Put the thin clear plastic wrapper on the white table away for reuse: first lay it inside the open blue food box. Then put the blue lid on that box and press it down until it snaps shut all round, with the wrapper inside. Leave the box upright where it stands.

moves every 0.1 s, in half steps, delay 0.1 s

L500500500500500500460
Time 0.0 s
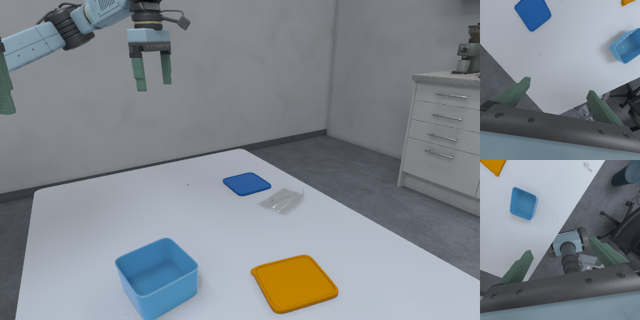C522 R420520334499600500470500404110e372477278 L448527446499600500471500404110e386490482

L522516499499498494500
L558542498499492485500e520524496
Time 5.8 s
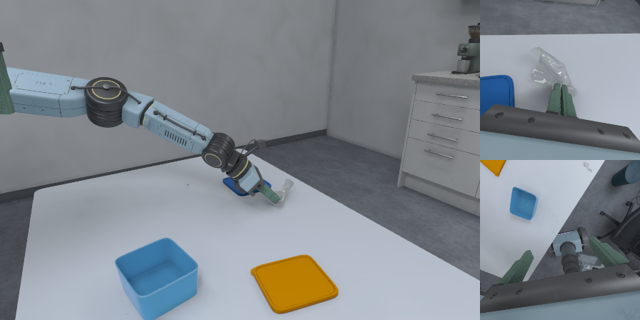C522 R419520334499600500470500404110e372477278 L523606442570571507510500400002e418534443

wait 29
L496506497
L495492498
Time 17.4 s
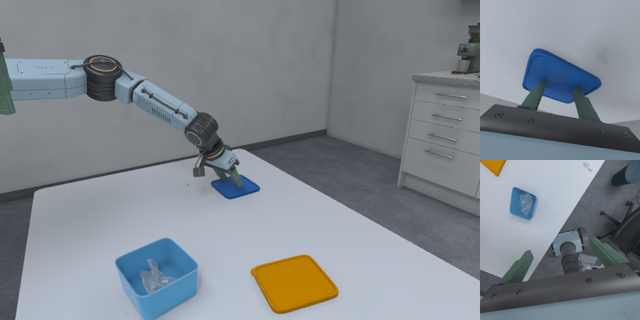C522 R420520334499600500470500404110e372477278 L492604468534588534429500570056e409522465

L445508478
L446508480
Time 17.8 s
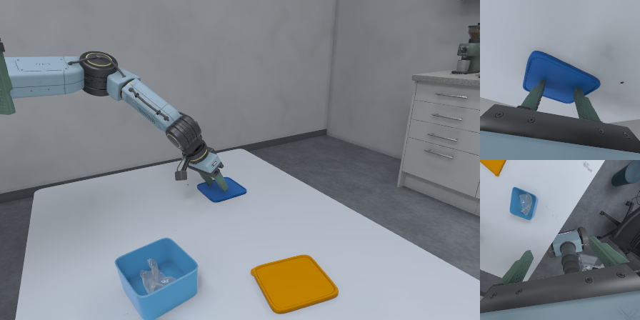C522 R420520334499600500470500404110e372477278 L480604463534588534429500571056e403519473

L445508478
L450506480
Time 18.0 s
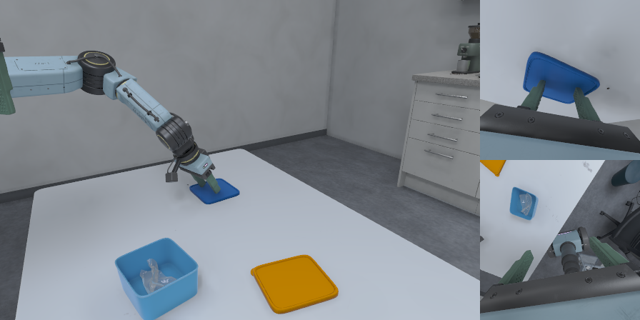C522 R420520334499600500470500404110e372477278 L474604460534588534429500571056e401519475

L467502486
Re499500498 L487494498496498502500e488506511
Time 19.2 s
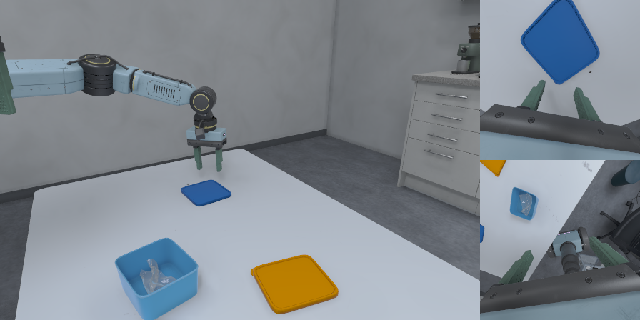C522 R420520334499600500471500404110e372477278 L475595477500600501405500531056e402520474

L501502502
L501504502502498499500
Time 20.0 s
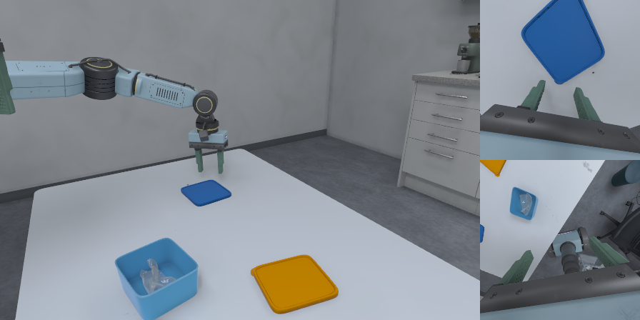C522 R420520334499600500470500404110e372477278 L475598478500600500404500527056e403522472

L502538504
L498524501
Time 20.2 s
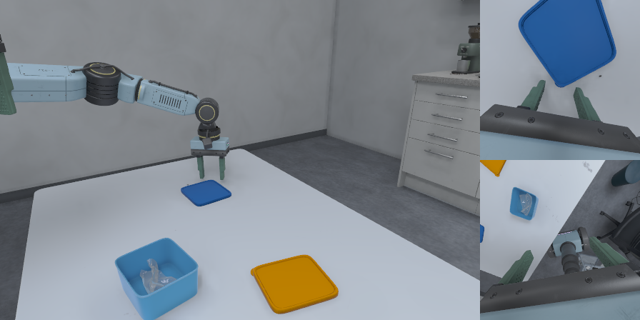C522 R420520334499600500471500404110e372477278 L476604479500600500402500522056e405526470

L500516500
hold
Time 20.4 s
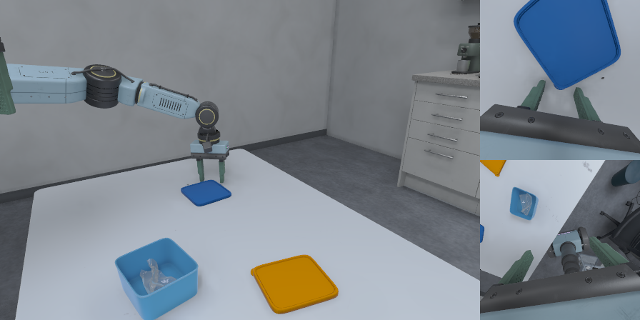C522 R420520334499600500471500404110e372477278 L475607479500600500402500521056e405527469

hold
hold
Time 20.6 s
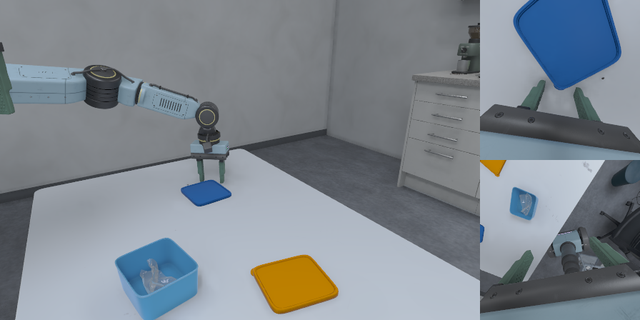C522 R419520334499600500470500404110e372477278 L475607479500600500402500521056e406528469

L502508499500500500463
hold
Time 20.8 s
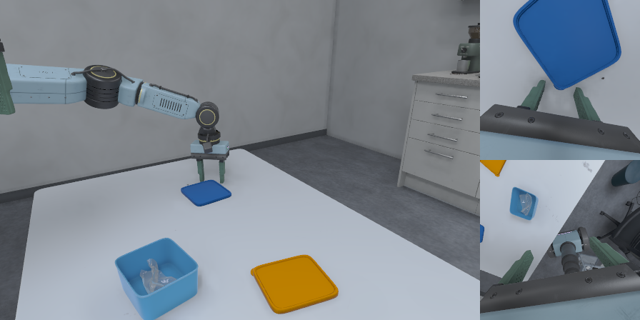C522 R419520334499600500470500404110e372477278 L475607479500600501402499521056e406528469

hold
hold
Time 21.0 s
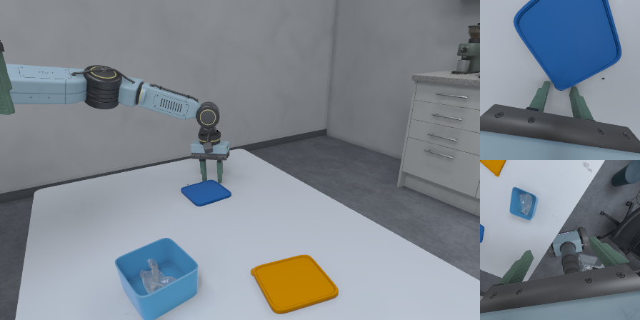C522 R419520334499600500470500404110e372477278 L476607479499600501402499521033e406528468

hold
hold
hold
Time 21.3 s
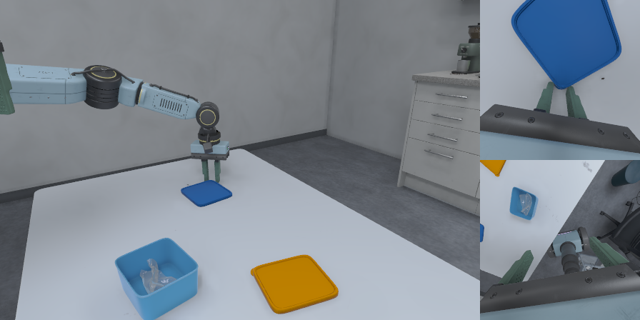C522 R419520334499600500470500404110e372477278 L475607479499600501402499521025e406528468

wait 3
L496480468497500499500
L489452435e477452533
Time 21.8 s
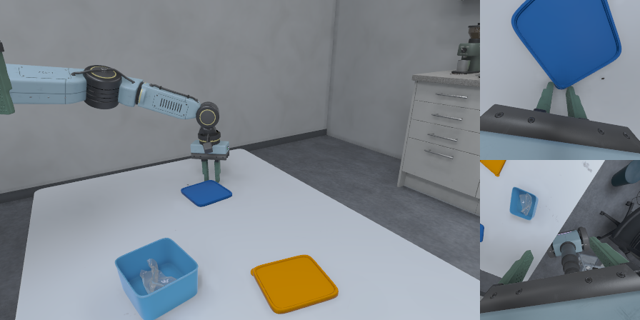C522 R420520334499600500470500404110e372477278 L475607479499600500402499521025e406528468

L485436424497498499500
L485436424
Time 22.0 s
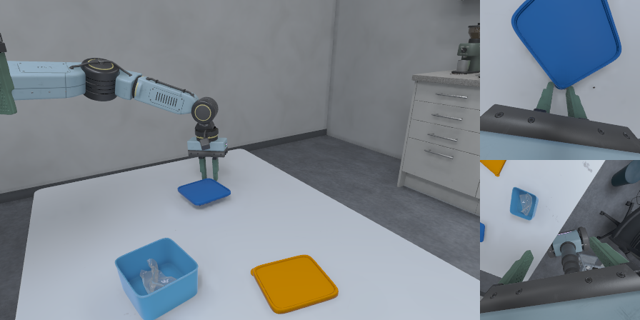C522 R420520334499600500470500404110e372477278 L474600470500600499402500521025e404523472

L487442423
L487446418496498502500
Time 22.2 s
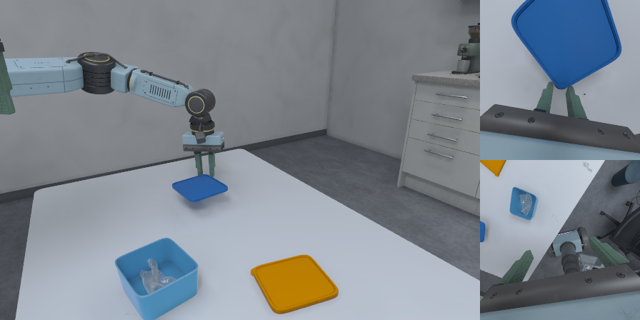C522 R420520334499600500471500404110e372477278 L473594462500600499402501520025e402519474

L486456407
L485472401496498502500e515480482
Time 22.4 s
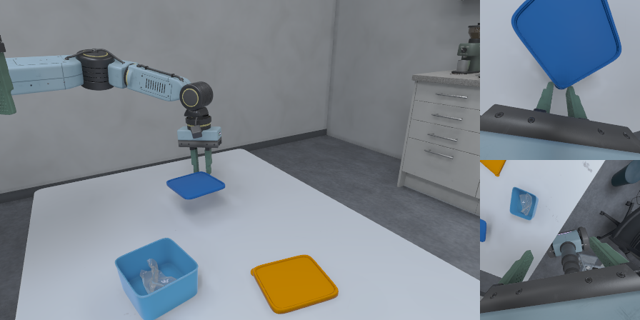C522 R420520334499600500470500404110e372477278 L471588452500600498402500519025e401516475

L483486395496498502500e520488478
L484496392496498502500e523494471
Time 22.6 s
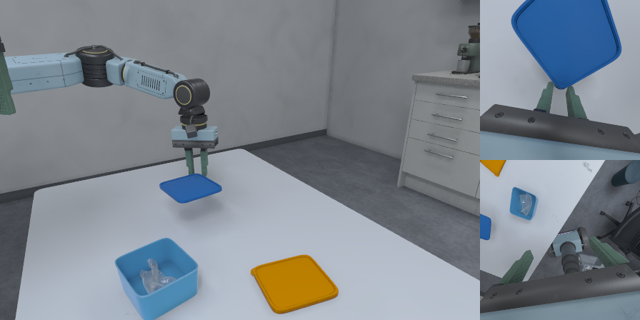C522 R420520334499600500470500404110e372477278 L470586441499600497402500519025e403514473

L483502391496496502500e528496464
L482502389496496500500e529494461
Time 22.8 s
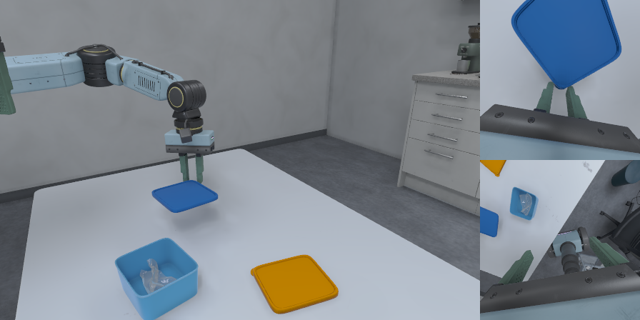C522 R420520334499600500470500404110e372477278 L468586429499600496402500518025e405514470

L483504391496498500500
L482504393496498500500
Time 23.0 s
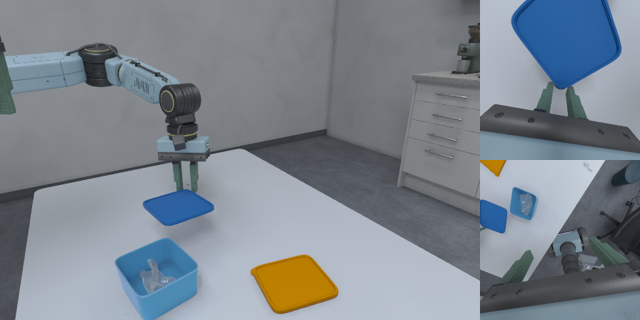C522 R420520334499600500471500404110e372477278 L466586419499600495401500516025e409513466

L483504391496498502500
L484504392496498502500
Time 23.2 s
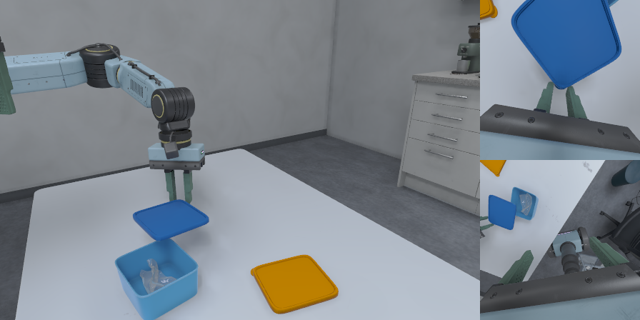C522 R420520334499600500470500404110e372477278 L464586404499600493401500515025e412513461

L485512403496498500500e529504441
L486522421e522506449
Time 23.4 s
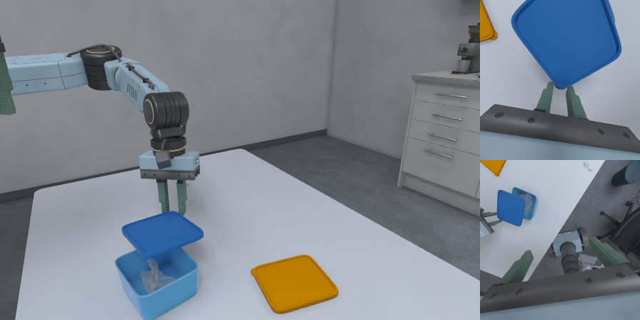C522 R420520334499600500470500404110e372477278 L462587392498600492401499515025e415514454

L493520454e512504468
L499510485
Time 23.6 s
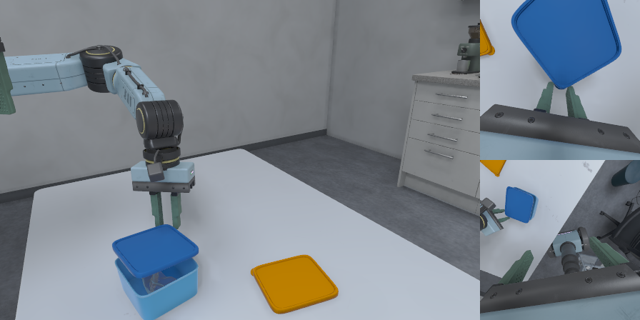C522 R420520334499600500471500404110e372477278 L461590385498600491401499514025e418514448

hold
hold
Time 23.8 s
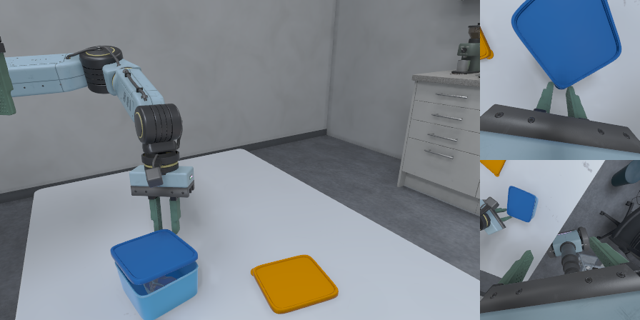C522 R420520334499600500470500404110e372478278 L461590384498600491401500514025e418514447

hold
L501506502499498503500
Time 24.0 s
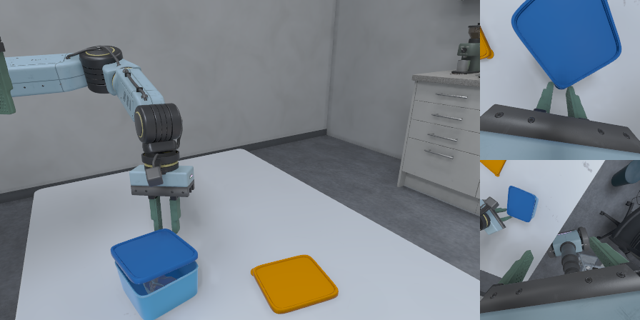C522 R420520334499600500470500404110e372477278 L461590384498600491401500514025e418514447

L504512503
L504516503
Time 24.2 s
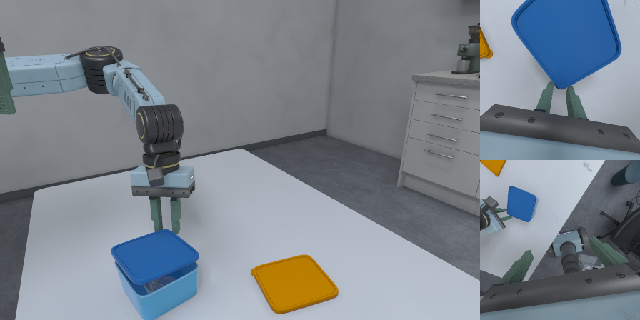C522 R420520334499600500470500404110e372477278 L461591384497600491401499513025e418515447

L501514502
L500508500
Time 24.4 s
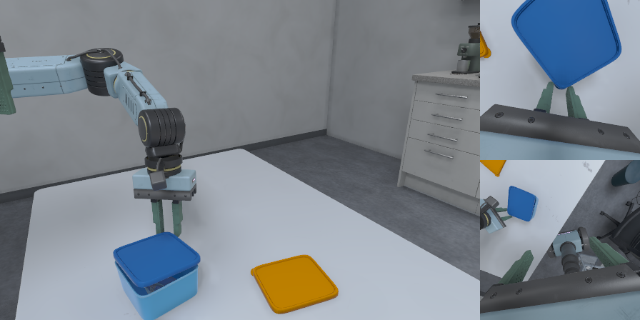C522 R420520334499600500471500404110e372477278 L461593385497600491401499513025e419516446

L501502497
L503500494
